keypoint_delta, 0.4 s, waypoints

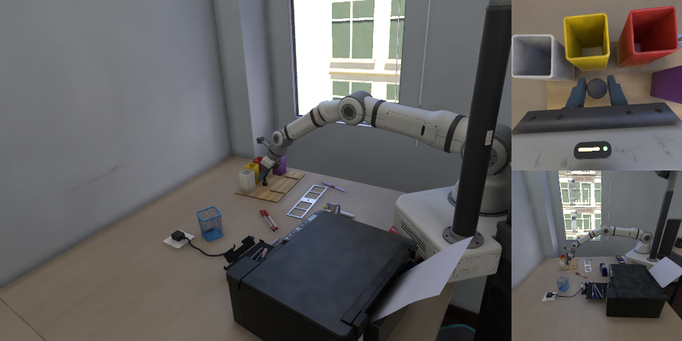R -36 733 1492, -43 86 26, 52 0 86, 35. Base. Camera 785, -4 43 90, 100 9 0

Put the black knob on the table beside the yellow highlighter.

R501489500505501508495501492 B500500500
